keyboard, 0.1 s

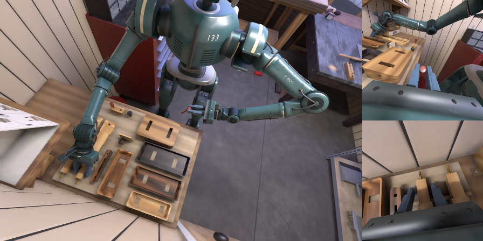R -341 797 102, -20 77 -61, -95 0 30, 42. L 131 699 398, -95 21 22, 23 0 97, 16. Base. Camera 828, 11 90 43, 99 -12 0

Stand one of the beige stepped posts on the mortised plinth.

R> x40 L> x16
